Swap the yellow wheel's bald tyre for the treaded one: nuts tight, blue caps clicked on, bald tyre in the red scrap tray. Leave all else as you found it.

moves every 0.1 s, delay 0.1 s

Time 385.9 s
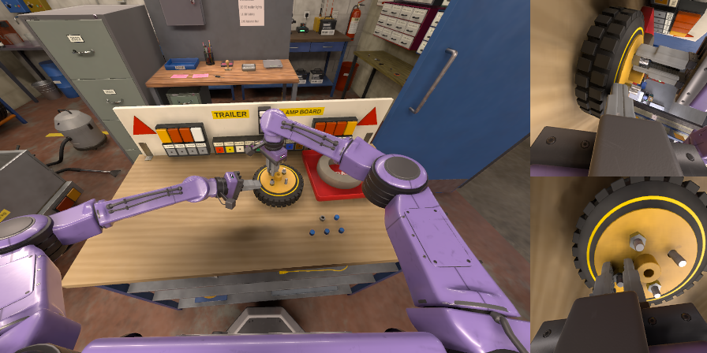C548 R508627369500600500560500420016e565569308 L495627354585536538533407515000e385585283 E499548

R497501501500501501504
hold
hold
R500501502500497500500
R499501502500481500500e499507501
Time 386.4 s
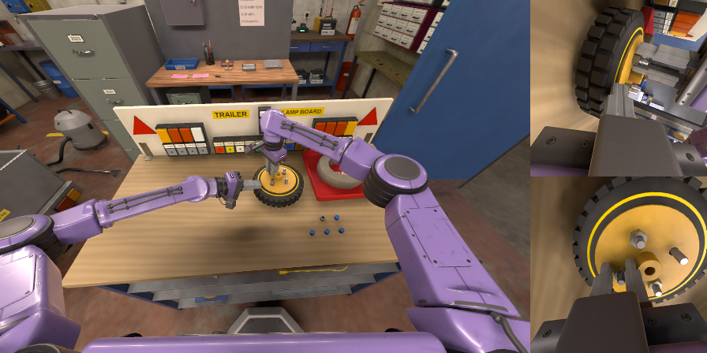C548 R507627369500600500559500419020e565569308 L496627354585536538533407515000e385585283 E499548

R498501503500463500500
R497501504500450500500e497512500
R497501504500446500500e496511500
R496501503500445500500e495511501
R496501502500448500500e494508500
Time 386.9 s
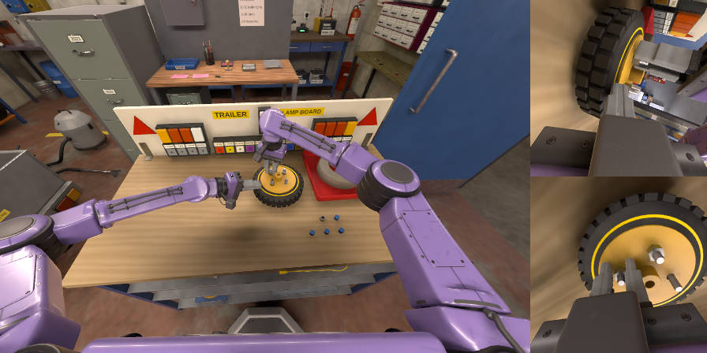C548 R507627369500600500596500471020e564573309 L496627354585536538533407515000e385585283 E499548

R497501502500464500500e495506501
R499502502500486500480
R501502501500515500500
R501502500500534500500
R500502500500532500500
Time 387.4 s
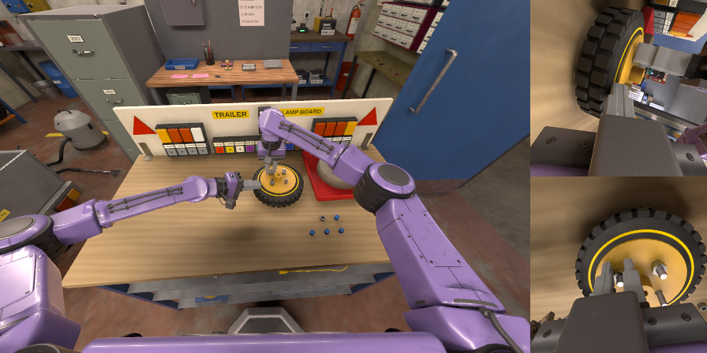C548 R506627370500600500600500498016e563575309 L495627354585536538533407515000e385585283 E499548

hold
R498502500499506501500
hold
hold
R499501500500520501500e503500500
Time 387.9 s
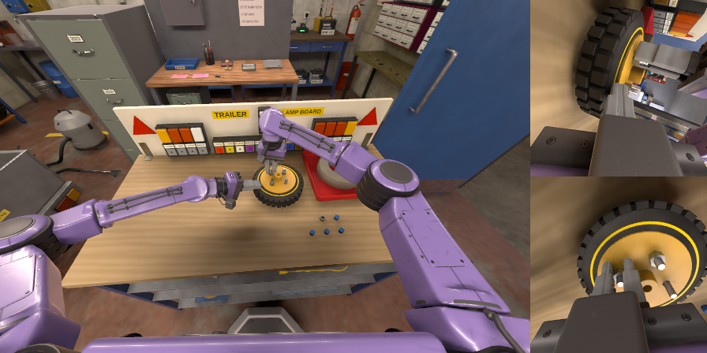C548 R507627370500600500597500477016e564573309 L495627354585536538533407515000e385585283 E499548

R500501500500536501500
R500501500500534501500
hold
hold
hold
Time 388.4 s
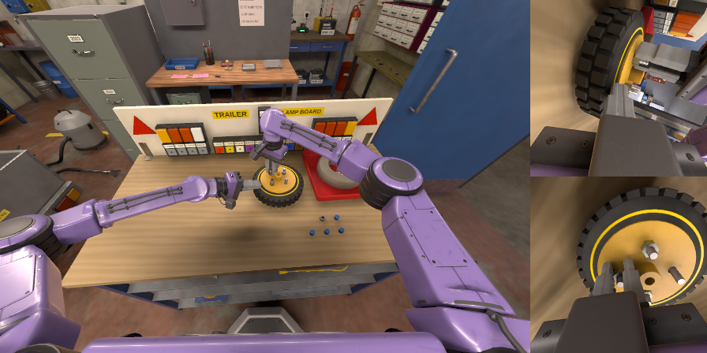C548 R507627369500600500584500445016e564571309 L495627354585536538533407515000e385585283 E499548

R498501500500509501500
R498501500500515501500e502500500
R498501500500514501500
hold
hold
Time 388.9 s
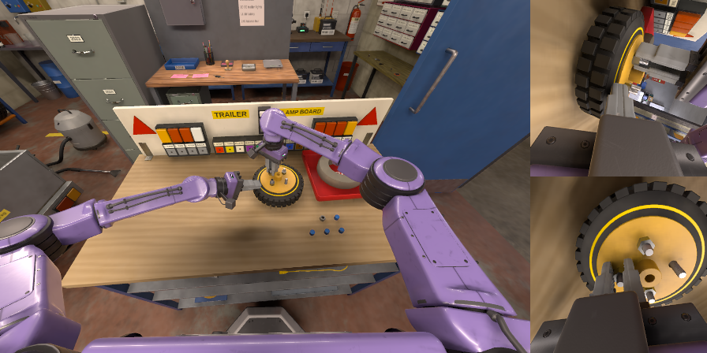C548 R508627369500600500575500434016e565571308 L495626354585536538533407515000e385585283 E499548

hold
R498501500500520501500
R499501499500537501500e501494501
R499501499500534501500
R498501500500518501500
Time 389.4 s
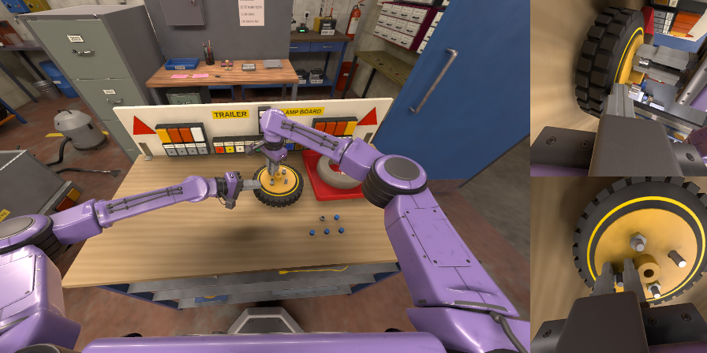C548 R508627369500600500555500416016e565570308 L495626354585536538533407515000e385585283 E499548

hold
hold
hold
R498501501500501501510
R499501501500497501506
R499501501500477500500
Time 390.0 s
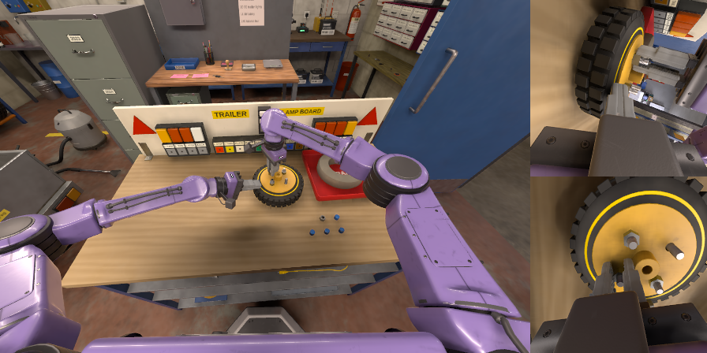C548 R508627369500600500548500412024e566569308 L495626354585536538533407515000e385585283 E499548

R499501501500456500500e499508501
R498501503500441500500
R497502504499435500500e494514501
R496502503500434500500e494514501 Le502498502
R496502502500434500500e494513501
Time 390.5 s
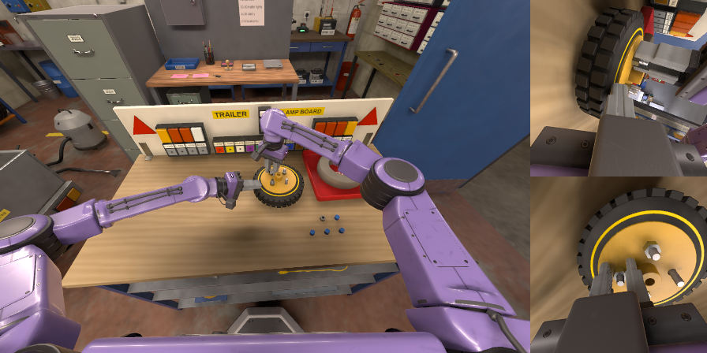C548 R507627369500600500591500460022e565572308 L496626354585536538533407515000e385585283 E499548

R496501500500434500500e496512500
R496501500500434499500e494512500
R496501499500434499500e495511500
R497501499500438500500e499508499
R498501499500457500500
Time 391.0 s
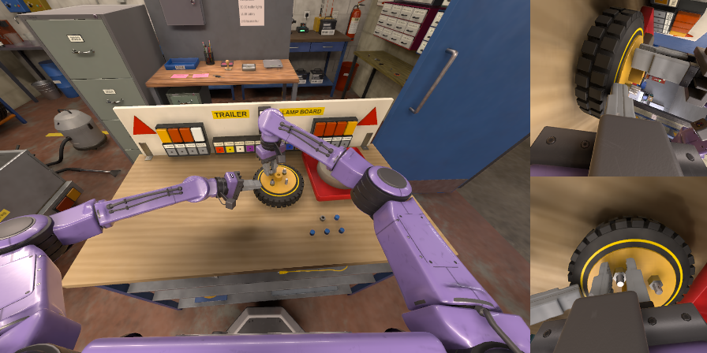C548 R505627369500600500581500559022e563578309 L496627354585536538533407515000e385585283 E499548

R499500500500479500500
R500501501
hold
hold
hold
hold
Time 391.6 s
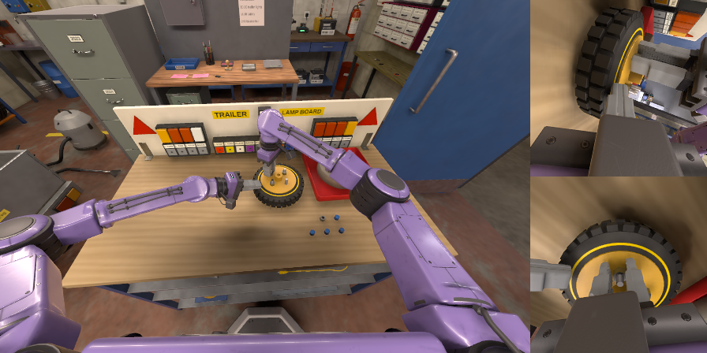C548 R505627368500600500553500585022e563579308 L496627354585536538533407515000e385585283 E499548

R500501501500500500478
R500501501500505500500
R501501502500525500500e501498500
R502501503500547500500
R503501503500562500500e502493500
R504501503500566500500
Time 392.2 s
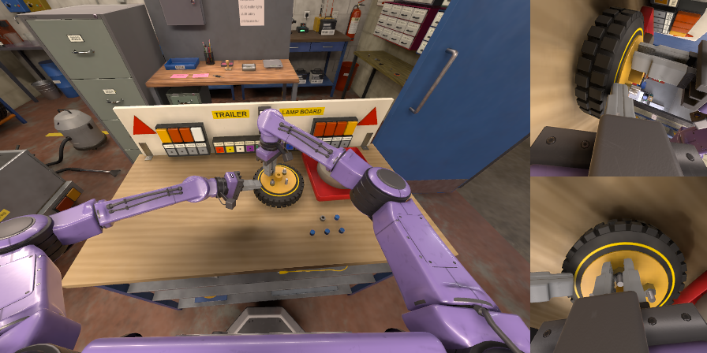C548 R505627369500600500574500568016e563578308 L496626354585536538533407515000e385585283 E499548

R504501502500567500500
R504501501500567500500e504488500
R504501500500568500500e505492500
R504501499500566500500e505490500
R503501499500557500500e507490498
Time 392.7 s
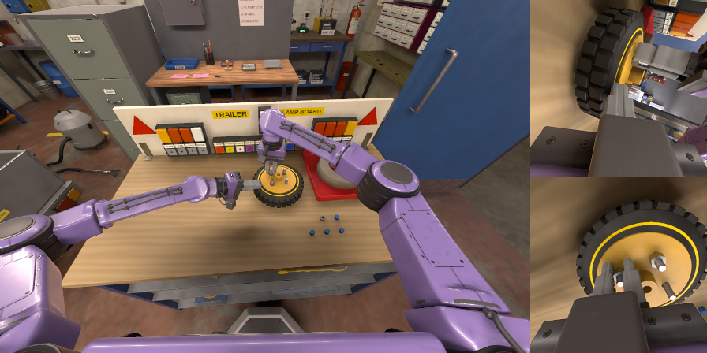C548 R507627369500600500595500469016e564573309 L496626354585536538533407515000e385585283 E499548

R502501499500545500500
R501501500500528500500
hold
hold
hold
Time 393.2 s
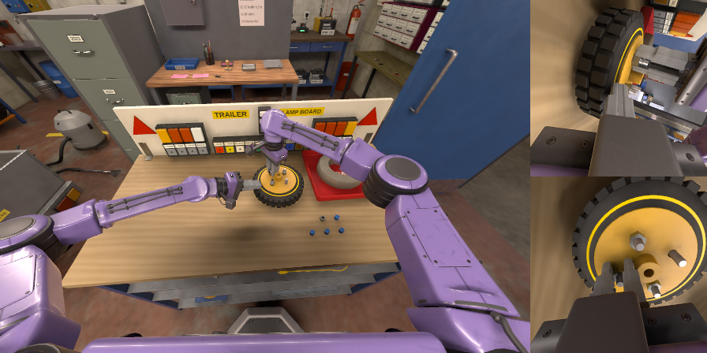C548 R508627369500600500559500419016e566570308 L496627354585536538533407515000e385585283 E499548

R500501501500500500510
R500501501500500500506
hold
hold
R500500502500496500500
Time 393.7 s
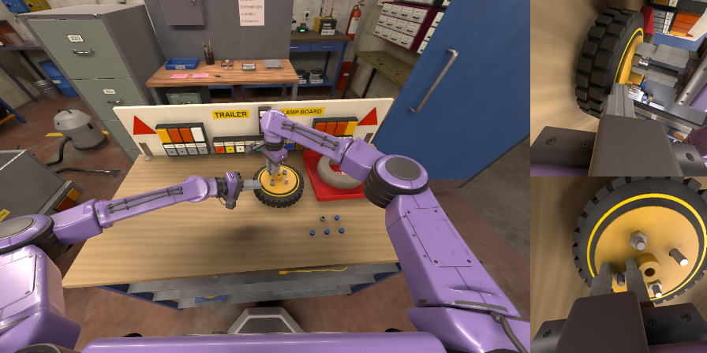C548 R508627368500600500558500419022e566570308 L496627354585536538533407515000e386585282 E499548

R499500503500480500500
R499500503500462500500e498510501
R498501503500450500500
R497502502499446500500
R496501502500445500500e495510501
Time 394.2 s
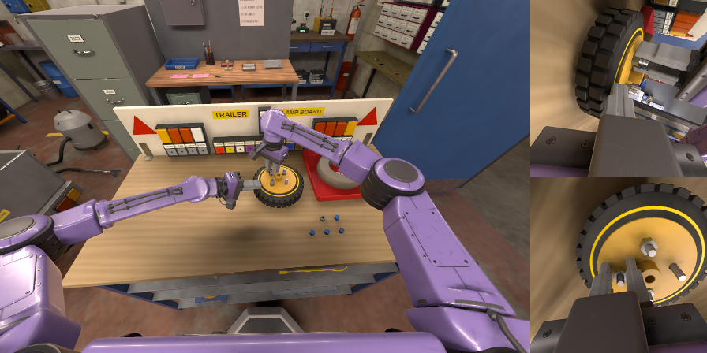C548 R508627369500600500584500446022e566572308 L496627354585536538533407515000e385585283 E499548

R497501502500448500500e496510501
R498501502500464500500
R499501501500487500478
R501501501500518500500
R503501501500543500500e502494501
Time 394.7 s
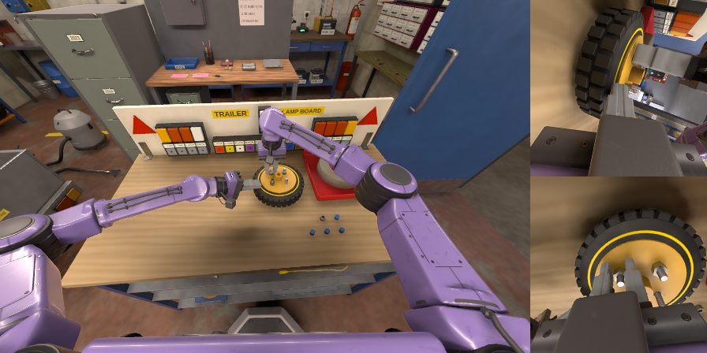C548 R506626369500600500600500508020e564575309 L496626354585536538533407515000e385585283 E499548

R503501500500558500500
R503501499500561500500e506491499
R503501499500555500500
R502501499499545500500
R501501500499529501500
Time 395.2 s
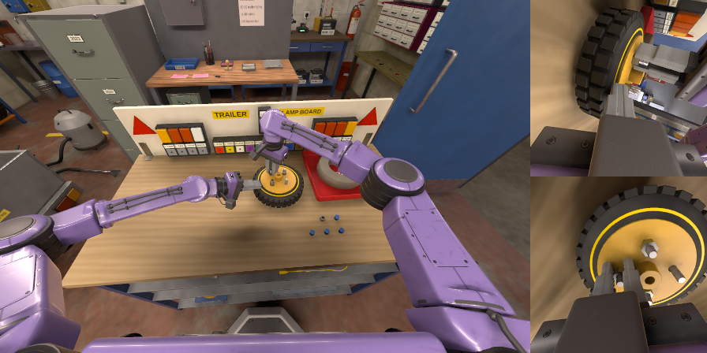C548 R508627369500600501577500436016e566572308 L495627354585536538533407515000e385585283 E499548

hold
R500501502500505500500
hold
hold
R500501502500501500510
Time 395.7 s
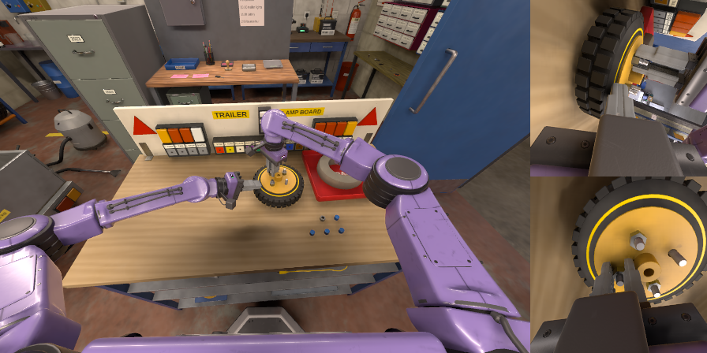C548 R508627368500600500559500419017e566570308 L496627354585536538533407515000e385586283 E499548

R500501502500501500503
R500499501
R501491501e502499499
R500482501e501495499
R501473501
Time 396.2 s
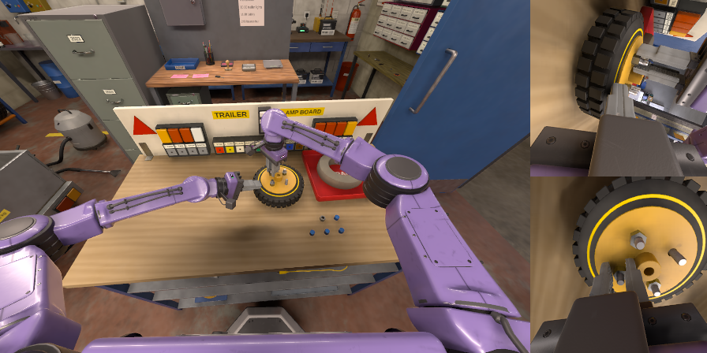C548 R508626368500600500558500419020e566569308 L496627354585536538533407515000e385585283 E499548

R502469499500498500500
R510472492500486500500
R520479482500472500500e532494496
R531488473500457500500e549503492
R538496466499448500503e556511488
